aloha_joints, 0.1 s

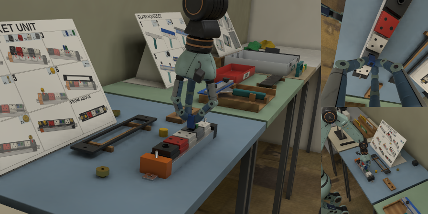R joints 16 12 125 5 29 -16, 367 -110 879, 8 -3 -100, 99 -7 8, 11, tips 0 -23 145, 7 5 146, -7 5 146. Torso joints 220. Base. Camera 28 750 1145, 42 -87 -26, -89 -45 6
[0.276, 0.212, 2.178, 0.089, 0.500, -0.279, 0.08, 0.000, -0.023, 0.145, 0.007, 0.005, 0.146, -0.007, 0.005, 0.146, 0.220, 0.000, 0.000, 0.000]

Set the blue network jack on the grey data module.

[0.277, 0.212, 2.183, 0.098, 0.490, -0.284, 0.00, 0.000, -0.014, 0.141, 0.001, -0.002, 0.141, -0.001, 0.000, 0.142, 0.220, 0.000, 0.000, 0.000]
